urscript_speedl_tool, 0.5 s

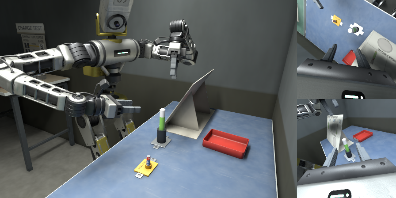R -54 275 699, 84 20 50, 51 3 -86, 58. L 110 182 837, -9 92 -38, 22 39 89, 58. Base. Camera 489, 1 33 94, 100 -2 0

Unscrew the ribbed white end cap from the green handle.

speedl(in_tool([-0.066, -0.005, 0.104, 0.24, 0.09, -0.07]), a=5) # right
rq_move(122) # right
speedl(in_tool([0.033, -0.008, 0.094, -0.30, 0.27, 1.26]), a=5) # left
rq_move(120) # left
set_base([0.000, 0.000, 0.000])
